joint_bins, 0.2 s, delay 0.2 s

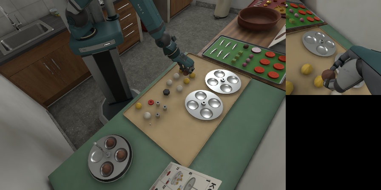R joints -55 47 106 -11 17, 380 495 99, -12 13 -98, 75 66 0, 14, tips 15 27 124, 15 67 125, 7 45 63. Torso joints 731. Camera 932 201 705, -61 3 -79, 23 96 -14

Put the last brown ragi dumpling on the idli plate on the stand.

145 126 132 126 128 1 128 128 128 128 128 128 128 128 128 128
